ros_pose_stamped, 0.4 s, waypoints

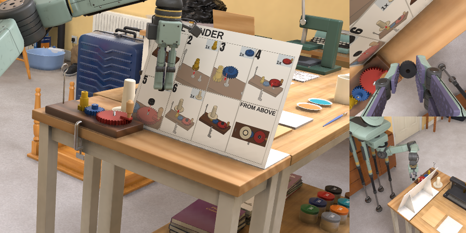R 753 -134 162, 0 -1 -100, -70 -71 0, 25. Base. Camera -335 -820 467, 82 48 -29, 53 -84 10
pose: {position: {x: 0.7531, y: -0.1338, z: 0.1618}, orientation: {x: 0.925, y: -0.380, z: 0.002, w: 0.002}}
gripper: {position: 0.0249}
base: {forward: 0.0000, left: 0.0000, turn_left: 0.000}

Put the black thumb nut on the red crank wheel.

pose: {position: {x: 0.7533, y: -0.0304, z: 0.1574}, orientation: {x: 0.938, y: -0.347, z: 0.002, w: -0.001}}
gripper: {position: 0.0000}
base: {forward: 0.0001, left: -0.0002, turn_left: 0.000}
